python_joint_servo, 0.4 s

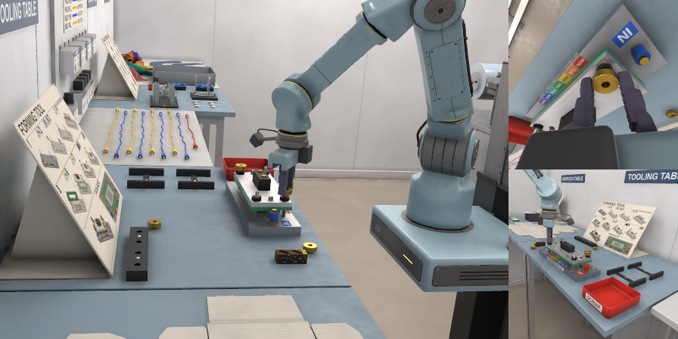R joints -52 33 -60 127 31 50 163, 441 41 92, 0 0 -100, 56 83 0, 26. Torso joints 510. Base. Camera 748 1255 480, -18 -94 -27, -98 17 7
arm.servo_j([-0.915, 0.581, -1.046, 2.225, 0.534, 0.875, 2.846])
arm.gripper.move(0.026)
torso.move(0.510)
base.move(0.000, 0.000, 0.000)

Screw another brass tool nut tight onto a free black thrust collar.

arm.servo_j([-0.906, 0.583, -1.036, 2.225, 0.541, 0.877, 2.837])
arm.gripper.move(0.041)
